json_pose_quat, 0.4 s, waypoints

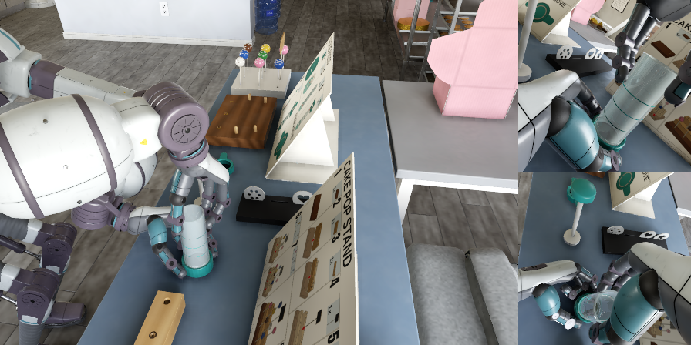R 714 -389 127, -27 -26 -93, 65 66 -38, 51, tips 21 19 153, 34 89 155, 9 90 154. L 707 -389 16, 52 -71 -47, -81 -59 0, 38, tips 22 -18 153, 21 -96 155, 9 -55 79. Base. Camera 805 -954 667, 5 79 -61, 100 -8 -1
{"right": {"position": [0.714, -0.389, 0.127], "rotation": [0.079, -0.374, -0.907, 0.176], "gripper": 0.051, "thumb": [0.021, 0.019, 0.153], "index": [0.034, 0.089, 0.155], "middle": [0.009, 0.090, 0.154]}, "left": {"position": [0.707, -0.389, 0.016], "rotation": [0.232, 0.764, -0.388, 0.460], "gripper": 0.038, "thumb": [0.022, -0.018, 0.153], "index": [0.021, -0.096, 0.155], "middle": [0.009, -0.055, 0.079]}, "base": [0.000, 0.000, 0.000]}

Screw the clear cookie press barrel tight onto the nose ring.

{"right": {"position": [0.715, -0.393, 0.124], "rotation": [0.139, -0.704, -0.684, 0.134], "gripper": 0.036, "thumb": [0.022, 0.030, 0.152], "index": [0.033, 0.081, 0.154], "middle": [0.009, 0.084, 0.153]}, "left": {"rotation": [0.230, 0.764, -0.388, 0.460], "gripper": 0.023, "thumb": [0.022, -0.029, 0.152], "index": [0.022, -0.084, 0.154]}}
